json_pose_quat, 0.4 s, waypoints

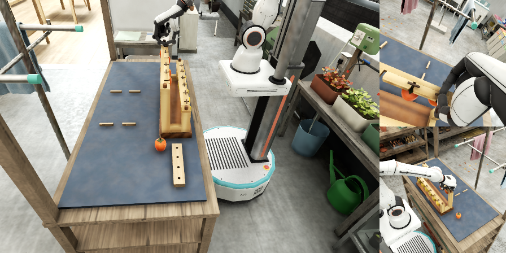R 498 -29 1056, 0 15 -99, 99 -16 -3, 0, tips 24 56 155, 27 75 157, 9 64 90, -14 61 80, -31 60 73. Base. Camera 564 1107 1484, -15 -75 -64, -99 14 6
{"arm": {"position": [0.498, -0.029, 1.056], "rotation": [0.057, -0.761, -0.644, -0.047], "gripper": 0.000, "thumb": [0.024, 0.056, 0.155], "index": [0.027, 0.075, 0.157], "middle": [0.009, 0.064, 0.090], "ring": [-0.014, 0.061, 0.080], "little": [-0.031, 0.060, 0.073]}, "base": [0.000, 0.000, 0.000]}

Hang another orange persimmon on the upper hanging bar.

{"arm": {"position": [0.499, -0.030, 1.052], "rotation": [0.055, -0.762, -0.644, -0.048], "thumb": [0.025, 0.061, 0.152], "index": [0.028, 0.069, 0.154], "ring": [-0.014, 0.061, 0.079], "little": [-0.031, 0.059, 0.073]}}
